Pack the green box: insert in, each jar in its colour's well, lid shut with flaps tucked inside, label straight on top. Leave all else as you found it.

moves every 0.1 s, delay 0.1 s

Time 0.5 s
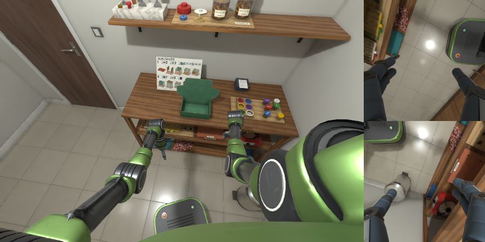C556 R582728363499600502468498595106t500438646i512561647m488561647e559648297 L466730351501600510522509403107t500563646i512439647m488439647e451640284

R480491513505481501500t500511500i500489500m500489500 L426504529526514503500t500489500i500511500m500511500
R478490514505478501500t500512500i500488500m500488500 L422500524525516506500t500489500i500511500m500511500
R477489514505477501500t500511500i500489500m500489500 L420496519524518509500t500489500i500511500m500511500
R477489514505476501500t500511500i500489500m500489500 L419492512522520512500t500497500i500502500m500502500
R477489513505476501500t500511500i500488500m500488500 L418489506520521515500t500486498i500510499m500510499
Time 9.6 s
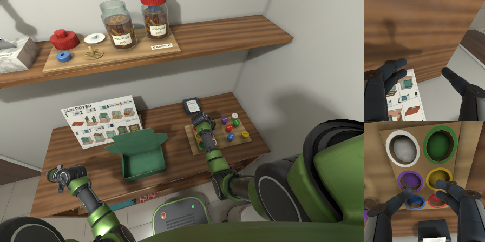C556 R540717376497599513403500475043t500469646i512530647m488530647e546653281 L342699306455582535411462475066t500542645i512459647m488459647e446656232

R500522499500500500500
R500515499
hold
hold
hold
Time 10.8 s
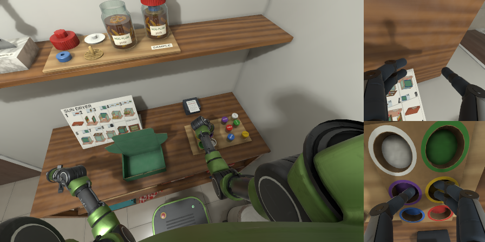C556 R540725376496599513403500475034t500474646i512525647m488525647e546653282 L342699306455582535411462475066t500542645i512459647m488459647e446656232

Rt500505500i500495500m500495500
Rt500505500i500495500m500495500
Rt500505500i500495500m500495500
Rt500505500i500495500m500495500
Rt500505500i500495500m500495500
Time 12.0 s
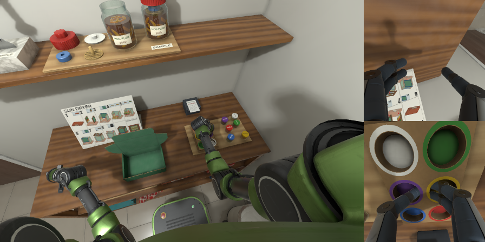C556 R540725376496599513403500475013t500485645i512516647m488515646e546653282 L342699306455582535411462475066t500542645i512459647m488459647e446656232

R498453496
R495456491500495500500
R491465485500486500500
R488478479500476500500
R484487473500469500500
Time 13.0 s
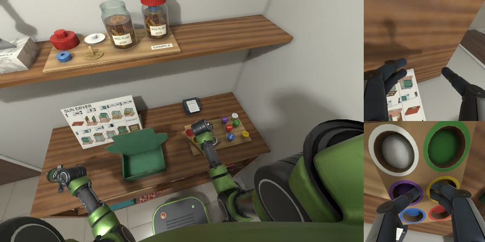C556 R530706362491599510429500429013t500485645i512515647m488515646e551656262 L342699306455582535411462475066t500542645i512459647m488459647e446656232

R478500466500463501500
R477499467500463501500
R476499469501463500500
R475499471501463501500
R474500473500463501500
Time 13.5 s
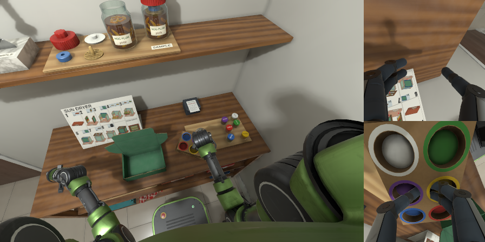C556 R521706348487599503475500403013t500485645i512515647m488515646e556655249 L342699306455582535411462475066t500542645i512459647m488459647e446656232

R472500474500465501500
R470500476500469500500
R463500475500476500500
R454500474
R443500474
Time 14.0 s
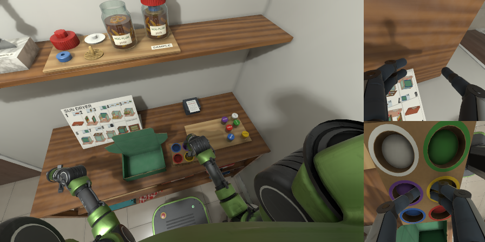C556 R508706338487599497522500402013t500485645i512515647m488515646e559654245 L342699306455582535411462475066t500542645i512459647m488459647e446656232

R435500477500498501500t500509497
R430500481
R427500484
R426499486
R425499486
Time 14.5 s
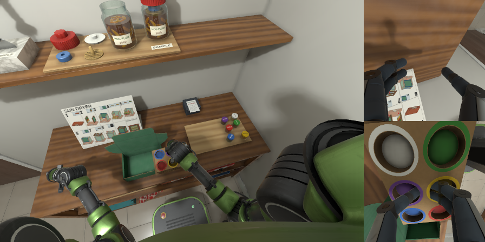C556 R482706329487599497527500404013t500485645i512515646m488515646e558655255 L342699306455582535411462475066t500542645i512459647m488459647e446656232

R426499487
R427499487
R434499488
R444499490
R460499492
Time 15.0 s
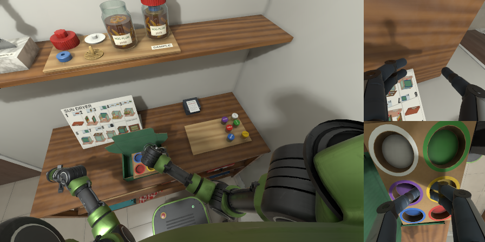C556 R452707324487599497527500404013t500485645i512515646m488515646e540655268 L342699306455582535411462475066t500542645i512459647m488459647e446656232

R477499495
hold
hold
hold
hold
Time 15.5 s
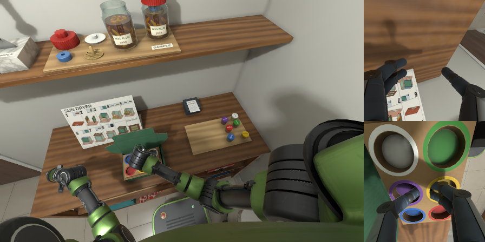C556 R442707322487599496527500404013t500485645i512515646m488515646e532653270 L343699306455582535411462475066t500542645i512459647m488459647e447656232

hold
hold
R502499500
hold
R502499500
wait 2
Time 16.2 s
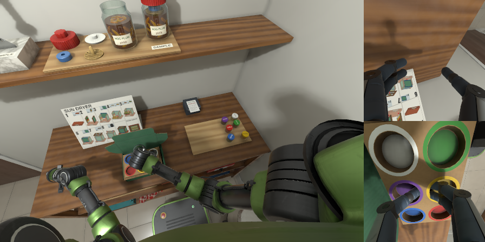C556 R442707322487599496527500404013t500485645i512515646m488515646e532653270 L342699306455582535411462475066t500542645i512459647m488459647e446656232

R498500508497500500500
R496501515495500500500
R496504515494499503500 L501499500
R499507510495499506500
R502509504496500509500
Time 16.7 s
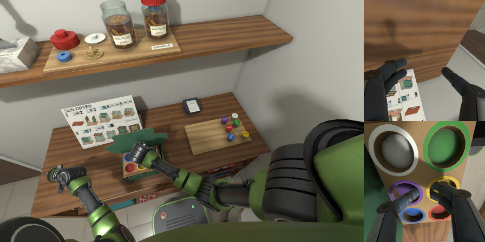C556 R440708326485599491528495404013t500485645i512515646m488515646e530652273 L343699306455582535411462475066t500542645i512459647m488459647e446656232

R505510501497500509500
R506508500499500507500
R506506501
R505509501
R503514500500500499500
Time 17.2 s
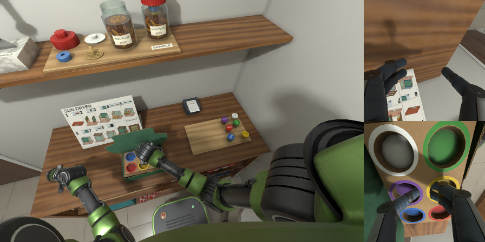C556 R441711327476596488528495404013t500485645i512515646m488515646e533653272 L342699306455582535411462475066t500542645i512459647m488459647e446656232

R501520499501500496500
R500524499502500494500
R499527498503500492500
R499528498502500492500
R499524498502500494500
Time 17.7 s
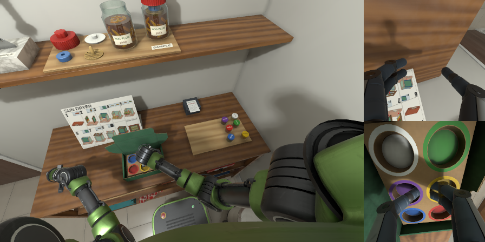C556 R442721327483598490528495404013t500485645i512515646m488515646e531653273 L342699306455582535411462475066t500542645i512459647m488459647e446656232

R501519499
R501511499
hold
hold
hold
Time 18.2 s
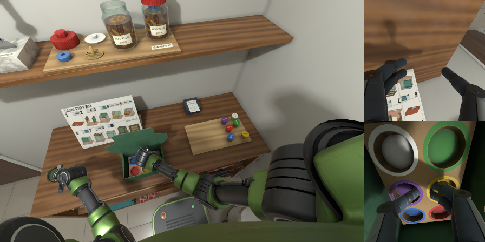C556 R442727327487599491528495404013t500485645i512515646m488515646e528652274 L343699306455582535411462475066t500542645i512459647m488459647e446656232

hold
Rt500504499i500495498m500495498
Rt500499500i500499500m500499500
Rt500499500i500502500m500502500
Rt500498500i500503500m500503500
Rt500497500i500504500m500504500
Rt500492500i500508500m500508500
Rt500491500i500508500m500508500
hold
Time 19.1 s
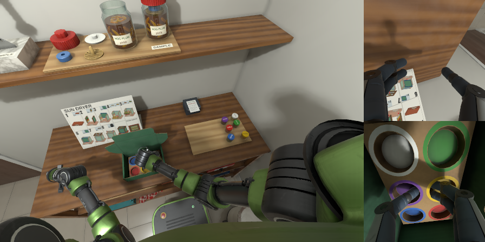C556 R442727327487599491528495404023t500480645i512520647m488520647e528652274 L342699306455582535411462475066t500542645i512459647m488459647e446656232

Rt500496500
Rm500502500
R501491500i500501500
R501476500
R501461499
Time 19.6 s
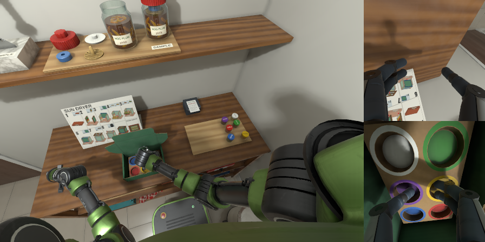C556 R442726327487599491528495404036t500473645i512526647m488526647e528652274 L342699306455582535411462475066t500542645i512459647m488459647e446656232

R501450499
R510449501500502500500
R525456506500506500500
R545470511500511500500
R562483517501515501500
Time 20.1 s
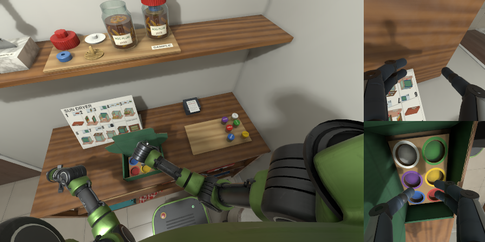C556 R446707328487599492524496403037t500473645i512526647m488527647e532653273 L343699306455582535411462475066t500542645i512459647m488459647e447656232

R574493520501518501500
R580498522501519502500
R581499522502519501500
R582500522502519501500
R581500522502520501500
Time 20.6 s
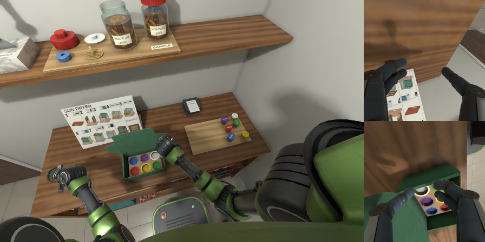C556 R475705337483598497499497400037t500473645i512526647m488527647e548655264 L342699306455582535411462475066t500542645i512459647m488459647e446656232

R581500522502520501500
R581500522502520501500
R582500522502520501500
R582500522502520501500
R582500522502520501500
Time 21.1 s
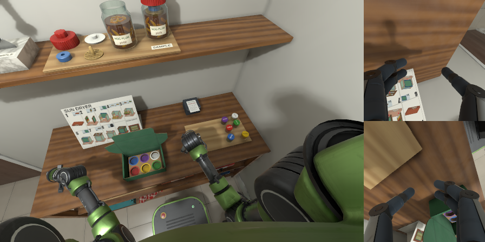C556 R508705347481598504471498404037t500473645i512526647m488527647e556655253 L342699306455582535411462475066t500542645i512459647m488459647e446656232

R582500522502520500500
R581500523502520500500
R582500523502520500500
R582500523502520501500
R582500523502520501500
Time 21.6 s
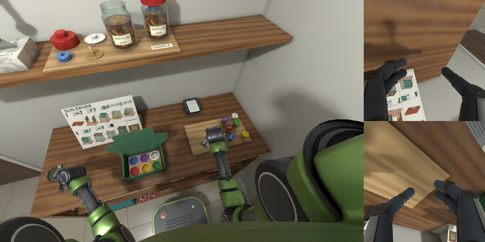C556 R542705356481597512446499416037t500473645i512526647m488527647e553655249 L342699306455582535411462475066t500542645i512459647m488459647e446656232

R582500523502520501500
R580500522502519500500
R576500521501518500500
R566499519501516500500
R554499516501513500500
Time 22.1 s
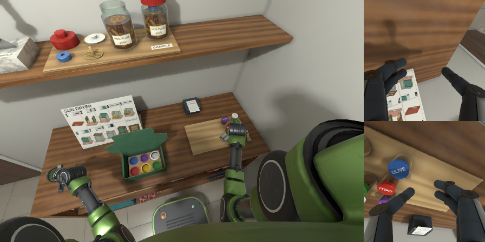C556 R573705366483597518425499434037t500473645i512526647m488527647e550656258 L342699306455582535411462475066t500542645i512459647m488459647e446656232

R538499511501509500500
R522499506
hold
hold
hold
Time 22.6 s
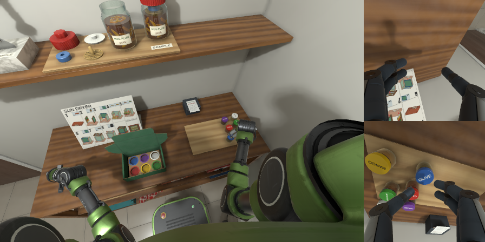C556 R586705369484597521419499441037t500473645i512526647m488527647e552655266 L342699306455582535411462475066t500542645i512459647m488459647e446656232

hold
hold
hold
R499500499
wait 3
R499509498500501500500t500496500i500504500m500504500
